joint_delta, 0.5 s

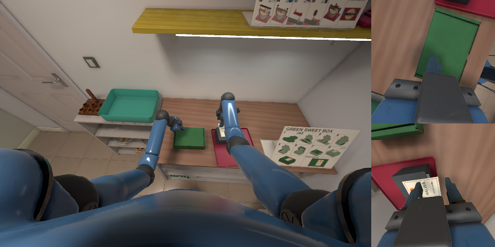R joints 0 37 56 -1 -98 -96, 628 -224 978, -9 -2 -100, 99 10 -9, 59. L joints -8 13 89 27 -88 -72, 552 49 983, 17 -49 -86, -98 -17 -10, 0. Torso joints 821. Base. Camera 101 4 1735, 55 3 -83, 5 -100 0

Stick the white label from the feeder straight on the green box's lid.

R528559388487490466500 L504556441489442430501 B500500500
